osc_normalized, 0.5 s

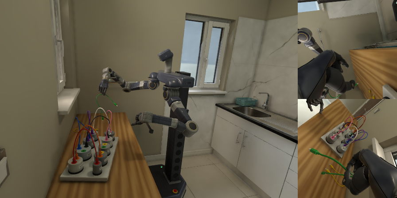R 565 -152 1125, 17 -2 -99, 16 99 0, 0, tips 18 39 106, 19 52 107, 6 45 63, -10 43 56, -22 42 51. L 349 173 981, 60 -59 -54, 70 72 0, 25, tips 15 -19 124, 15 -74 125, 6 -43 74, -10 -40 66, -21 -39 59. Base. Camera 620 1343 1504, -29 -92 -26, -96 29 6

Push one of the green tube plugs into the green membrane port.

[-0.342, 0.622, 0.144, 0.005, -0.079, 0.624, 1.00, 0.000, 0.000, 0.000, 0.000, 0.000, 0.000, 0.000, 0.000, 0.000, 0.000, 0.000, 0.000, 0.000, 0.000, 0.000, 0.001, 0.002, 0.000, 0.000, 0.000, 0.000, 0.49, 0.000, 0.000, 0.000, 0.000, 0.000, 0.000, 0.000, 0.000, 0.000, 0.000, 0.000, 0.000, 0.000, 0.000, 0.000, 0.000, 0.000, 0.000]
